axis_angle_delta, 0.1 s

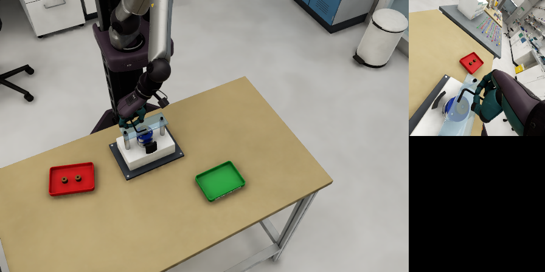R 495 -131 150, 1 1 -100, 2 -100 -1, 0, tips 17 37 106, 19 52 107, 7 44 63, -10 42 57, -22 41 52. Base. Camera 1347 -325 1255, -52 29 -80, 43 90 5

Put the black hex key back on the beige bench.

position: 0.0 0.0 1.0; rotation: 0.00 0.21 0.98 0.3; gripper: 0.0; thumb: 0.1 0.5 -0.3; index: 0.1 -0.6 -0.3; middle: 0.0 0.1 -0.1; ring: 0.0 0.1 -0.1; little: 0.0 0.0 0.0
base: 0.0 0.0 0.0
